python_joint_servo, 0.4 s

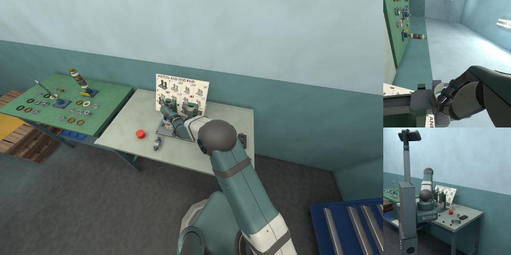R joints -69 54 92 -56 -47, 343 704 247, 69 59 -41, -33 77 55, 0, tips 15 39 124, 24 53 126, 7 53 126. Torso joints 701. Base. Head 40 55. Camera -5 219 842, 44 37 -82, 64 -77 0
arm.servo_j([-1.208, 0.937, 1.611, -0.981, -0.814])
arm.gripper.move(0.000)
arm.move_thumb(0.015, 0.039, 0.124)
arm.move_index(0.024, 0.053, 0.126)
arm.move_middle(0.007, 0.053, 0.126)
torso.move(0.701)
base.move(0.000, 0.000, 0.000)
head.move(0.699, 0.961)

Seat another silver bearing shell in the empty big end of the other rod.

arm.servo_j([-1.206, 0.933, 1.613, -0.971, -0.810])
arm.gripper.move(0.022)
arm.move_thumb(0.015, 0.024, 0.125)
arm.move_index(0.024, 0.068, 0.125)
arm.move_middle(0.007, 0.069, 0.125)
